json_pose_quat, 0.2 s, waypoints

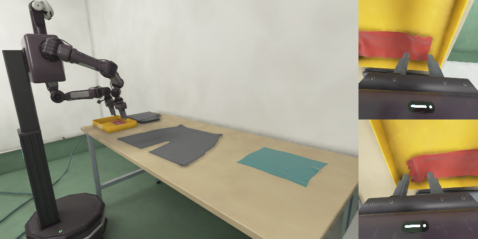R 514 -30 84, 20 1 -98, -4 100 0, 43. L 511 175 81, 19 0 -98, -1 100 0, 42. Base. Camera -179 -1609 455, 60 76 -24, 77 -63 -5
{"right": {"position": [0.514, -0.030, 0.084], "rotation": [0.098, -0.020, 0.995, 0.001], "gripper": 0.043}, "left": {"position": [0.511, 0.175, 0.081], "rotation": [0.096, -0.003, 0.995, 0.000], "gripper": 0.042}, "base": [0.000, 0.000, 0.000]}

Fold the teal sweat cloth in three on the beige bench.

{"right": {"position": [0.514, -0.030, 0.085], "rotation": [0.100, -0.019, 0.995, 0.001]}, "left": {"position": [0.511, 0.175, 0.083], "rotation": [0.097, -0.003, 0.995, 0.000]}}
